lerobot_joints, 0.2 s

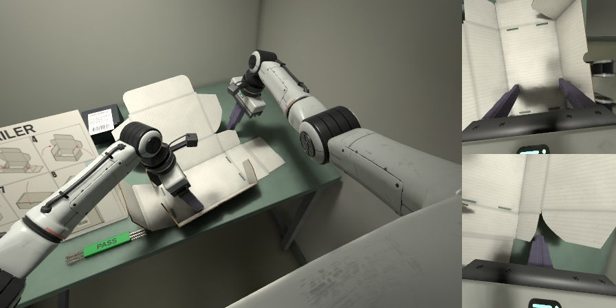R joints 59 12 -8 31 30 -81 -108, 669 -268 43, 20 27 -94, 96 15 24, 0. L joints 53 4 -66 69 55 -81 -27, 493 -57 17, 3 -24 -97, -99 -14 0, 106. Torso joints 396. Base. Head -24 50. Camera 138 -30 581, 59 -26 -76, -41 -91 0
{"right_j1.pos": 59.5, "right_j2.pos": 11.8, "right_j3.pos": -7.5, "right_j4.pos": 30.7, "right_j5.pos": 29.8, "right_j6.pos": -80.6, "right_j7.pos": -108.1, "right_grip.pos": 0, "left_j1.pos": 53.4, "left_j2.pos": 4.0, "left_j3.pos": -65.8, "left_j4.pos": 68.9, "left_j5.pos": 55.1, "left_j6.pos": -80.7, "left_j7.pos": -26.8, "left_grip.pos": 83, "t1.pos": 396.4, "forward.pos": 0.0, "left.pos": 0.0, "turn_left.pos": 0.0, "pan.pos": -24.1, "tilt.pos": 49.9}

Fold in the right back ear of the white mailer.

{"right_j1.pos": 52.0, "right_j2.pos": 13.6, "right_j3.pos": -6.7, "right_j4.pos": 46.1, "right_j5.pos": 30.6, "right_j6.pos": -87.6, "right_j7.pos": -104.1, "right_grip.pos": 0, "left_j1.pos": 52.4, "left_j2.pos": 3.7, "left_j3.pos": -66.5, "left_j4.pos": 67.5, "left_j5.pos": 54.1, "left_j6.pos": -78.7, "left_j7.pos": -27.3, "left_grip.pos": 83, "t1.pos": 395.5, "forward.pos": 0.0, "left.pos": 0.0, "turn_left.pos": 0.0, "pan.pos": -24.0, "tilt.pos": 49.9}
